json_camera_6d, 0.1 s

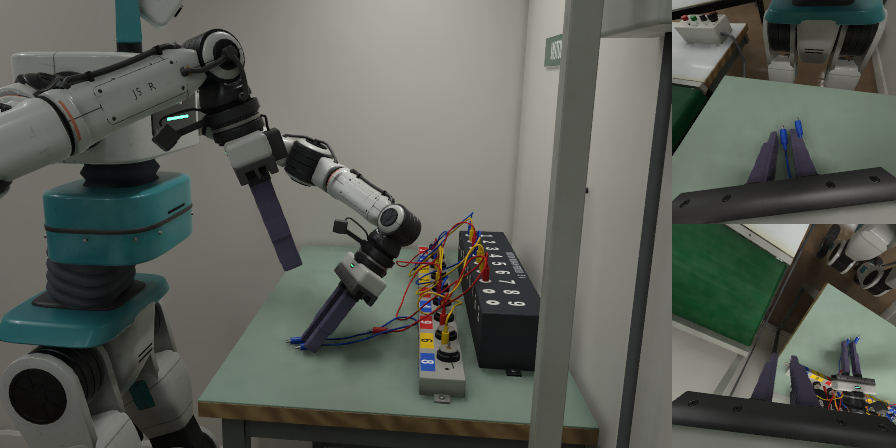R -61 41 808, 33 90 29, -22 -22 95, 22. L -44 208 1119, -60 80 4, -23 -22 95, 22. Base. Camera 1251, 1 -97 -22
{"right": {"position": [-0.061, 0.041, 0.808], "rotation": [-0.918, 0.375, -0.127, -0.222, -0.225, 0.949], "gripper": 0.022}, "left": {"position": [-0.044, 0.208, 1.119], "rotation": [-0.765, -0.564, -0.312, -0.225, -0.220, 0.949], "gripper": 0.022}, "base": [0.000, 0.000, 0.000]}

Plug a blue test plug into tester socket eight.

{"right": {"position": [-0.061, 0.041, 0.808], "rotation": [-0.918, 0.375, -0.127, -0.222, -0.225, 0.949], "gripper": 0.022}, "left": {"position": [-0.044, 0.209, 1.119], "rotation": [-0.765, -0.564, -0.312, -0.225, -0.220, 0.949], "gripper": 0.000}, "base": [0.000, 0.000, 0.000]}
